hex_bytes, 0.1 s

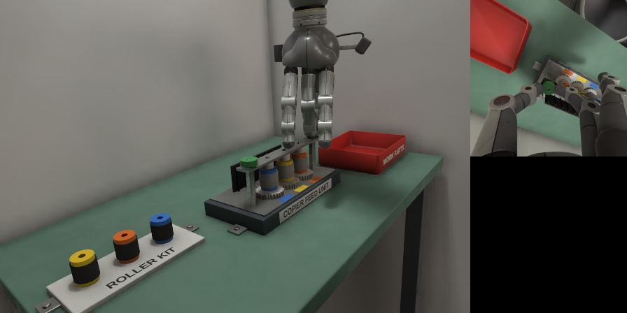R 134 154 664, 0 100 0, -30 0 -95, 20, tips 0 -23 176, 30 100 175, 0 21 178, -30 94 176. Camera 276, -3 30 96, 100 9 0

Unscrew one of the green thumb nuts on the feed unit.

7FE7FB800801800810F3E8007D280D800800800800847813800800800
